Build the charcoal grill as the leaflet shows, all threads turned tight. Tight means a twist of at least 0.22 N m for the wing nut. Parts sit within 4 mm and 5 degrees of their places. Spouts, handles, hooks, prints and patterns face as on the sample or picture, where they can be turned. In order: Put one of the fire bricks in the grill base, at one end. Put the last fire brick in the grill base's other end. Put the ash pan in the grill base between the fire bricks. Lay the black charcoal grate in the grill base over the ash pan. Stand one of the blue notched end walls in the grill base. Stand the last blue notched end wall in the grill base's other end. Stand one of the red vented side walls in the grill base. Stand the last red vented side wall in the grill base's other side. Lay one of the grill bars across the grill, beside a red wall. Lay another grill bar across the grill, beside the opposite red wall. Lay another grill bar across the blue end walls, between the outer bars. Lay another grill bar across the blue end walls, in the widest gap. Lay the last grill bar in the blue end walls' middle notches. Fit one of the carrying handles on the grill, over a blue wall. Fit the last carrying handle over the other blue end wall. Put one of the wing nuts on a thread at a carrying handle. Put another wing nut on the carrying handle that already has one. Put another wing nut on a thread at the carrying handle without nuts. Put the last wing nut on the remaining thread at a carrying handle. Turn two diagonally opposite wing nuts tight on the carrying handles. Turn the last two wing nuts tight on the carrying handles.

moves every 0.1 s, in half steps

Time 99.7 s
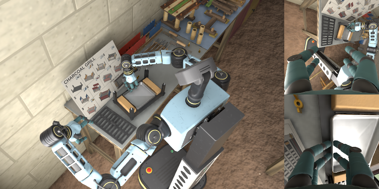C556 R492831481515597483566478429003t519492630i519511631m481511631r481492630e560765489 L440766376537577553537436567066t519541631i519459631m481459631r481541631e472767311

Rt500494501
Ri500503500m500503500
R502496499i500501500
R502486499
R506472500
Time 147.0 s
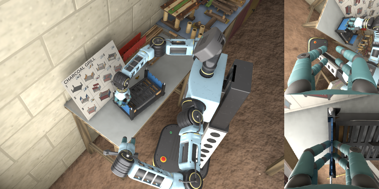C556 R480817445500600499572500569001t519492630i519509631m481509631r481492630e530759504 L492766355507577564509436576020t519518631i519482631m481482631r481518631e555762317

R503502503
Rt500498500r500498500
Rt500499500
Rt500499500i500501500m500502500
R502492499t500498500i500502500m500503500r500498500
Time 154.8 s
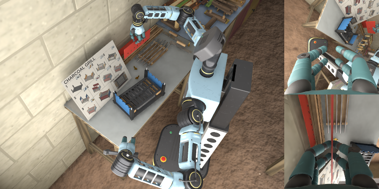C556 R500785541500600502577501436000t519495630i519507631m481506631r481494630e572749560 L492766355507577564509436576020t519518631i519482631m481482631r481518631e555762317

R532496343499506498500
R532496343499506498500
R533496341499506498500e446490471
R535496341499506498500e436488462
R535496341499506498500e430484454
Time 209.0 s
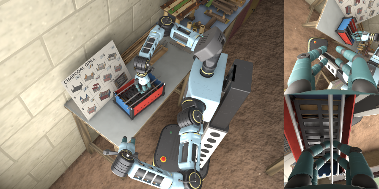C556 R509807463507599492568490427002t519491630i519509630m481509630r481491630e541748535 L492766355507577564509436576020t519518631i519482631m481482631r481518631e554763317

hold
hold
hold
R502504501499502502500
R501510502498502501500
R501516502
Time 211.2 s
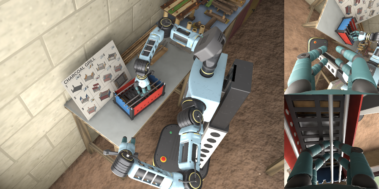C556 R509814463506599491567489427008t519488630i519512630m481512631r481488631e541751535 L492766355507577564509436576020t519518631i519482631m481482631r481518631e554763317

R502488501i500502500m500502500
R505474506t500498501
R510454524503498503500r500499500
R515442548507498506500m500501500
R524444580511496512500
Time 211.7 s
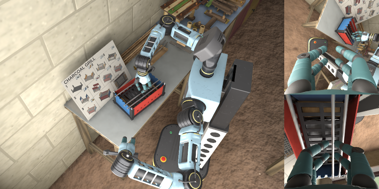C556 R510807467504600493568492427011t519486631i519514630m481514631r481486631e543748537 L492766355507577564509436576020t519518631i519482631m481482631r481518631e554763317

R532456610514496515500i500501500
R536470630516494517500
R540480639518494518500
R541484642518494518500e612488579
R543486642520494518500
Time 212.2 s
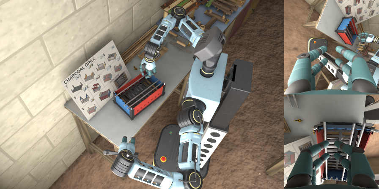C556 R516802491492600502570507429012t519486631i519514631m481514631r481486631e559744553 L492766355507577564509436576020t519518631i519482631m481482631r481518631e554763317

R543486644520494518500
R543488644520496516500
R543488644520496516500
R541488644520496516500
R541488644520494516500
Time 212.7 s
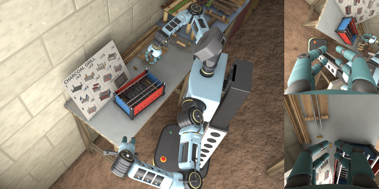C556 R522799519480597513571524434012t519486631i519514631m481514631r481486631e586747564 L492766355507577564509436576020t519518631i519482631m481482631r481518631e554763317

R541488644520494516500
R543488644522496517500
R543490644522496517500
R542494646522496517500
R541504642522496517500e627536460
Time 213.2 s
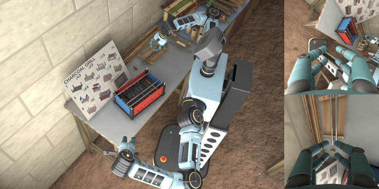C556 R529797546468592524569540440012t519486631i519514631m481514631r481486631e614753564 L492766355507577564509436576020t519518631i519482631m481482631r481518631e554763317

R539534628521496515500e613534458
R533568608517496513500e589530460
R524604574
R515624542
R509626519
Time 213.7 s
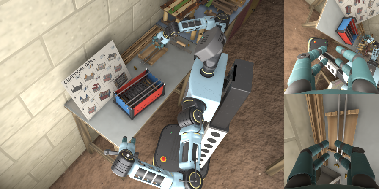C556 R533812563461587531567549445012t519486631i519514631m481514631r481486631e630758558 L492766355507577564509436576020t519518631i519482631m481482631r481518631e554763317

R507614506
R504590501502500501500
R504564499
R502536499
R504518499
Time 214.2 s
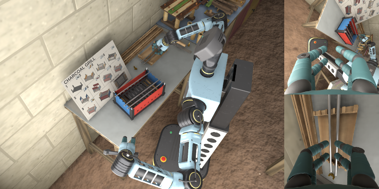C556 R534827564461587532567550445012t519486631i519514631m481514631r481486631e627757559 L492766355507577564509436576020t519518631i519482631m481482631r481518631e554763317

hold
hold
hold
R502508501
R502518501
R502530501
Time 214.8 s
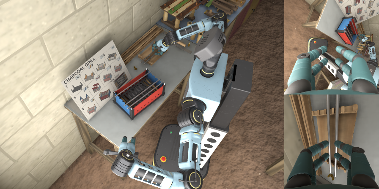C556 R534828564461586532567550445012t519486631i519514631m481514631r481486631e627757559 L492766355507577564509436576020t519518631i519482631m481482631r481518631e554763317

R502536501
R502536501
R502530501
hold
hold
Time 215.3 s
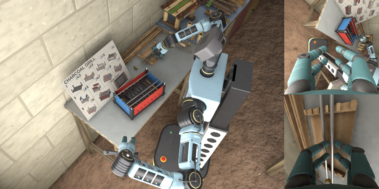C556 R534834564461587532567550445012t519486631i519514631m481514631r481486631e624757560 L492766355507577564509436576020t519518631i519482631m481482631r481518631e554763317

hold
hold
hold
Rt500505500i500496500m500495500r500504500
hold
Rt500505500r500504500
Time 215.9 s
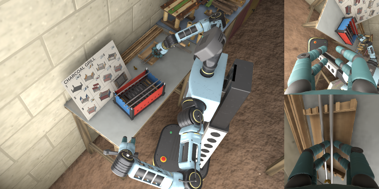C556 R534835564461587532567550446006t519489631i519512631m481511631r481489631e624757561 L492766355507577564509436576020t519518631i519482631m481482631r481518631e554763317

Rt500499500i500496500r500504500
Rt500502499i500498499m500496499r500503499
Rt500508497i500490496m500488495r500510496
Rt500513494i500483492m500482491r500518491
Rt500514493i500481490m500480489r500520489
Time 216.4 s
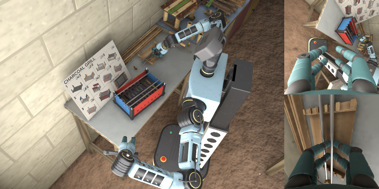C556 R534835564461587532567550445002t519491630i519510630m481509631r481491631e624757561 L492766355507577564509436576020t519518631i519482631m481482631r481518631e554763317

R502494501r500519490
R502482501t500512494
R499460498
R496430493e517504491
R486408477497500497500e505504497
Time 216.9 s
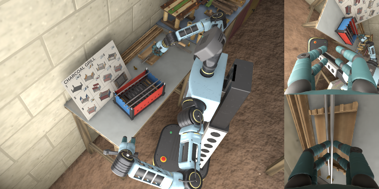C556 R533828563461587532567550445002t519492630i519510630m481509631r481491630e626757560 L492766355507577564509436576020t519518631i519482631m481482631r481518631e554763317

R471398456495502496500
R454406430492502493500
R438424408488504490500
R429440393487504488500
R426452384488506486500
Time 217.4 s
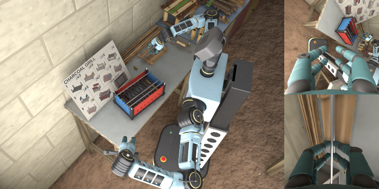C556 R523813549467590527568543441002t519492630i519510630m481509631r481491630e614755564 L492766355507577564509436576020t519518631i519482631m481482631r481518631e554763317

R430458377488506486500e341458515
R433460374487506488500
R440460372487506488500
R445462369487504488500
R450462368487504488500
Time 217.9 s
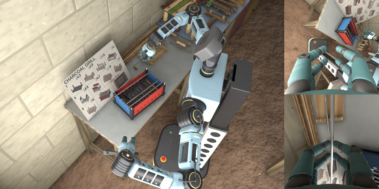C556 R511805524476595521569531435002t519492630i519510630m481509631r481491630e584748564 L492766355507577564509436576020t519518631i519482631m481482631r481518631e554763317

R455464365487504488500e367462450
R459464365487506488500
R464464362489506488500
R468464361489506488500
R473466360487504488500
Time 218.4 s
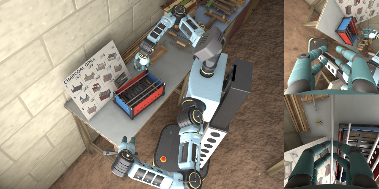C556 R503799498485598515569521430002t519492630i519510630m481509631r481491630e559741553 L492766355507577564509436576020t519518631i519482631m481482631r481518631e554763317

R477476362487504488500
R480496365488504490500
R484522385490504491500
R488550415492504493500t500511495i500481490r500519490
R494560450
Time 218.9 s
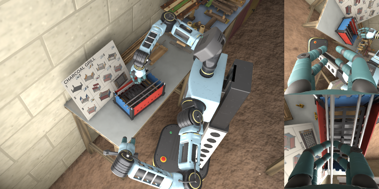C556 R500801475493599509568512428002t519492630i519510630m481509631r481491630e543741537 L492766355507577564509436576020t519518631i519482631m481482631r481518631e554763317

R498556479
R502540494
R502522499
hold
hold
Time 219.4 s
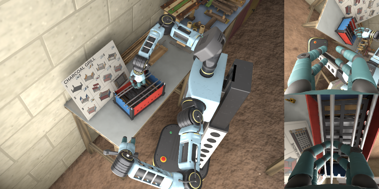C556 R500808473493599508568510427002t519492630i519510630m481509631r481491630e541745535 L492766355507577564509436576020t519518631i519482631m481482631r481518631e554763317

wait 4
R503498503
hold
hold
hold
R505504506499498502500
R507510506e505496506
R507518506
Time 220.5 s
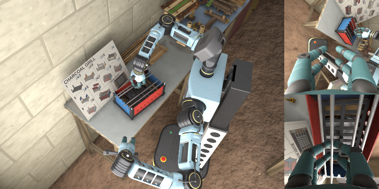C556 R500808473492599508568511428002t519492630i519510630m481509631r481491630e542745536 L492766355507577564509436576020t519518631i519482631m481482631r481518631e554763317

R505522504
R504522501
R504520501
hold
R502506501
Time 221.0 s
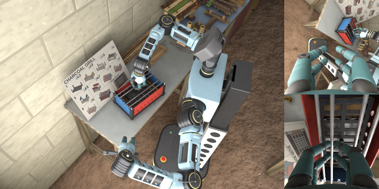C556 R500812474492599508568511428002t519492630i519510630m481509631r481491630e542746536 L492766355507577564509436576020t519518631i519482631m481482631r481518631e554763317

hold
hold
hold
Rt500508497i500485493m500485493r500515493
Rt500503499i500495498m500495498r500505498
Rt500499500i500501500m500501500r500499500
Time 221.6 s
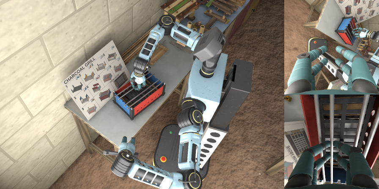C556 R500813474492599507568511428003t519491631i519510630m481510631r481490631e542746536 L492766355507577564509436576020t519518631i519482631m481482631r481518631e554763317

Rt500497500i500503500m500503500r500497500
Ri500503500
hold
Rt500499500i500501500m500502500r500499500
Rt500498500r500498500
R503498503
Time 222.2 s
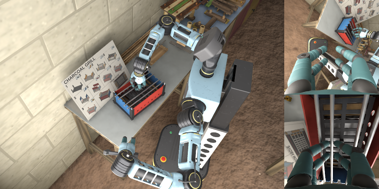C556 R500813474492599507568511428010t519487631i519514631m481514631r481487631e542746536 L492766355507577564509436576020t519518631i519482631m481482631r481518631e554763317

R503488503i500501500m500501500
R503470503t500499500
R504442514
R506422529
R510428565500498500500
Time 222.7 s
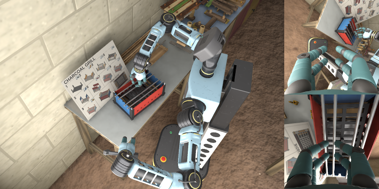C556 R500804476492599507568511428012t519486631i519514631m481514631r481486631e543744537 L492766355507577564509436576020t519518631i519482631m481482631r481518631e554763317

R512448600498496499500
R516482628499496498500
R518506643497496497500
R523524649497496495500
R526532650497494495500
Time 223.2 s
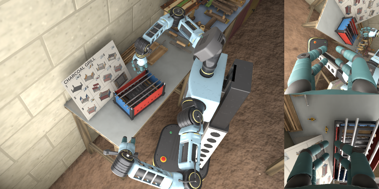C556 R503802500493600505570508430012t519486631i519515631m481514631r481486631e558744552 L492766355507577564509436576020t519518631i519482631m481482631r481518631e554763317

R531534649e601522561
R536536646499494498500e603522554
R540536646499496498500e603522545
R546538645499494498500e602524537
R551540643499494496500e598520527
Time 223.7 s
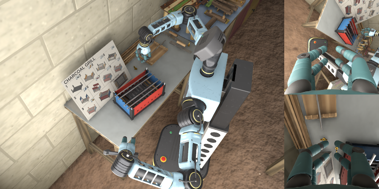C556 R509809528495600503573505432012t519486631i519515631m481514631r481486631e577749563 L492766355507577564509436576020t519518631i519482631m481482631r481518631e554762317

R556538640499494496500
R561538637499496496500
R566538635497496497500
R571540632497496497500
R574542629499494498500
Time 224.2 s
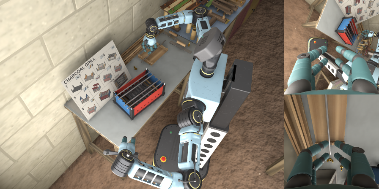C556 R521817555497600500576502435012t519486631i519515631m481514631r481486631e596753566 L492766355507577564509436576020t519518631i519482631m481482631r481518631e554763317

R569546612499494498500
R558550592
R539548559
R521542533
R511528514501500498500
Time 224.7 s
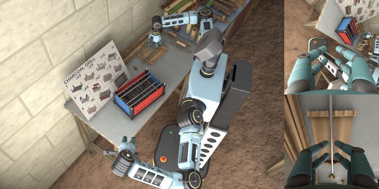C556 R529826569498600499577501436012t519486631i519515631m481514631r481486631e605756565 L492766355507577564509436576020t519518631i519482631m481482631r481518631e554763317

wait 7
R501498498
hold
hold
hold
R501508498
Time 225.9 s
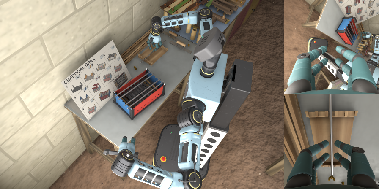C556 R529827569499600500577500436012t519486631i519515631m481514631r481486631e605756566 L492766355507577564509436576020t519518631i519482631m481482631r481518631e554763317

R499518498500498500500e491494502
R499530498
R500536500
R501536498
R501528498
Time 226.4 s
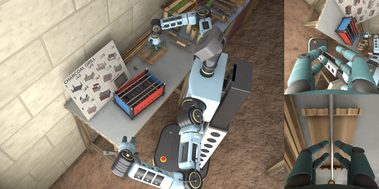C556 R529832569499600499578500437012t519486631i519515631m481514631r481486631e603756566 L492766355507577564509436576020t519518631i519482631m481482631r481518631e554763317

R502518501
hold
R502504501
hold
hold
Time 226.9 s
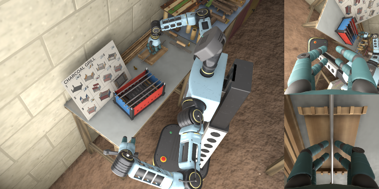C556 R529835569499600500578500437012t519486631i519515631m481514631r481486631e602756566 L492766355507577564509436576020t519518631i519482631m481482631r481518631e554763317

hold
Rt500504500i500496500m500495500r500504500
hold
Rt500504500r500504500
Rt500504500i500496500m500495500r500504500
Rt500499500i500496500m500501500r500499500
Rt500504498i500494497m500492496r500507497
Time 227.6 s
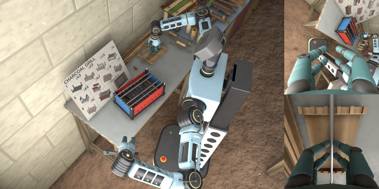C556 R529834569499600500578500437005t519489631i519511631m481511632r481488631e602756566 L492766355507577564509436576020t519518631i519482631m481482631r481518631e554763317

Rt500509495i500486493m500485492r500515493
Rt500514493i500481490m500479489r500521489
R502492499t500513494i500482491m500481490
R502480499
R499454496r500519490
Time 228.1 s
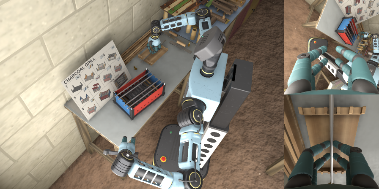C556 R529833569499600500578500437002t519491630i519509630m481509630r481491630e602756566 L492766355507577564509436576020t519518631i519482631m481482631r481518631e554763317

R497424491
R486402471
R473396444500502500500
R458406417500504500500
R447426392500506500500
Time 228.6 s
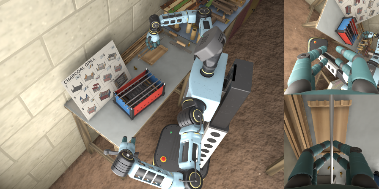C556 R524816560499600500577501436002t519491630i519509630m481509630r481491630e602754566 L492766355507577564509436576020t519518631i519482631m481482631r481518631e554763317

R440444378500506500500
R441456368500506500500e414480495
R445460363500506500500e407472489
R450462360500506500500e405472484 Le500500500
R456462360500506500500
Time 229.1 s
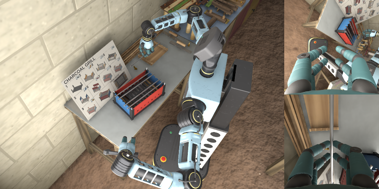C556 R513808535499600501574501433002t519491630i519509630m481509630r481491630e586750565 L492766355507577564509436576020t519518631i519482631m481482631r481518631e554763317

R461462357498506499500
R466466354498506501500
R471466354498506501500
R475466353
R481466353498504501500e403472442
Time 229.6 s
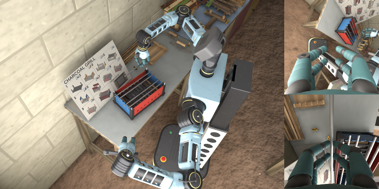C556 R507801507499600501572501430002t519491630i519509630m481509630r481491630e567745558 L492766355507577564509436576020t519518631i519482631m481482631r481518631e554763317

R486468352498506499500e405470434
R490468351
R492476352498506501500
R494492352
R496518372498504501500
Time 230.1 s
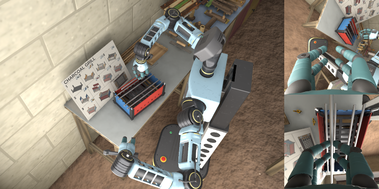C556 R504797478499600501569501428002t519491630i519509630m481509630r481491630e549740544 L492766355507577564509436576020t519518631i519482631m481482631r481518631e554763317

R499548404
R501562442
R500558471
R501542490t500511495i500481490
R503524497
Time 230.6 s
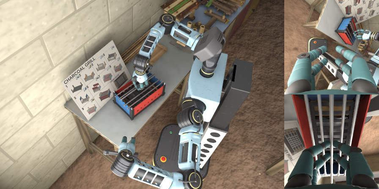C556 R504807468499600500568501427002t519491630i519509630m481509630r481491630e542744535 L492766355507577564509436576020t519518631i519482631m481482631r481518631e554763317

hold
hold
R502500501
hold
R501498502
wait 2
R503498503
hold
R503498503
hold
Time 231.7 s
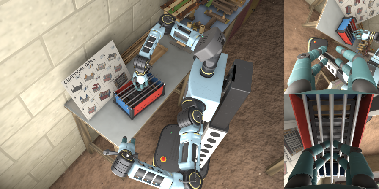C556 R504808468499600500568501427002t519491630i519509630m481509630r481491630e542745535 L492766355507577564509436576020t519518631i519482631m481482631r481518631e554763317

hold
R501506502498500499500
R501512502
R501520502
R503522503498500499500
R503522503
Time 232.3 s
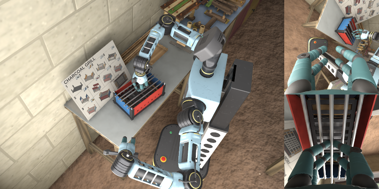C556 R504810468499600499568500427002t519491630i519509630m481509630r481491630e542746536 L492766355507577564509436576020t519518631i519482631m481482631r481518631e554763317

R504520501
hold
R502506501
hold
hold
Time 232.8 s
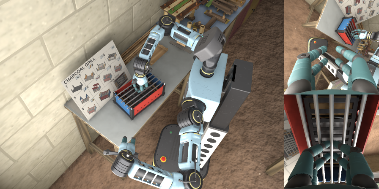C556 R504813468500600498568499427002t519491630i519509630m481509630r481491630e541747536 L492766355507577564509436576020t519518631i519482631m481482631r481518631e554763317

hold
R501500502t500505498i500490495m500490496r500510495
Rt500499500i500499500m500499500r500499500
Rt500498500i500502500m500502500r500498500
Rt500498500i500502500m500502500r500498500
hold
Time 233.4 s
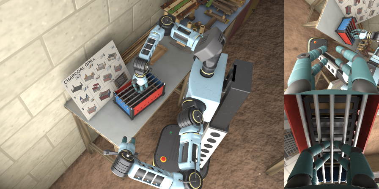C556 R504813468500600498568499427007t519489630i519512631m481512631r481488630e541747536 L492766355507577564509436576020t519518631i519482631m481482631r481518631e554763317

Rm500500499
R504492501
R504478501
R506454508500498500500t500491500i500509500m500510500r500490500
R511426518500492500500t500490501
R525416543500482500500t500491501i500509501
